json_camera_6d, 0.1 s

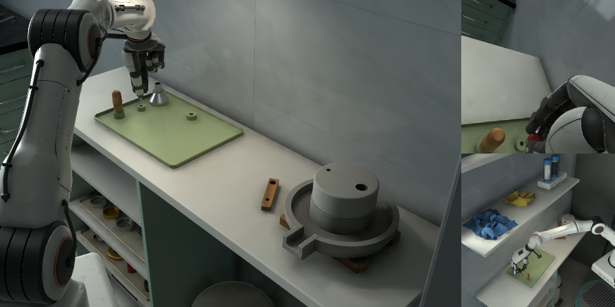R -256 -184 1517, 2 85 53, -8 -52 85, 7, tips 21 51 176, 34 79 178, 8 80 178, -14 61 79, -31 59 72. Camera 728, 0 -85 -53
{"arm": {"position": [-0.256, -0.184, 1.517], "rotation": [-0.996, 0.058, -0.062, -0.083, -0.525, 0.847], "gripper": 0.007, "thumb": [0.021, 0.051, 0.176], "index": [0.034, 0.079, 0.178], "middle": [0.008, 0.080, 0.178], "ring": [-0.014, 0.061, 0.079], "little": [-0.031, 0.059, 0.072]}}

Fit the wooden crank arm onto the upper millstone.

{"arm": {"position": [-0.257, -0.182, 1.518], "rotation": [-0.996, 0.058, -0.062, -0.083, -0.525, 0.847], "gripper": 0.000, "thumb": [0.022, 0.062, 0.173], "index": [0.032, 0.072, 0.175], "middle": [0.009, 0.076, 0.176], "ring": [-0.014, 0.061, 0.079], "little": [-0.031, 0.059, 0.072]}}
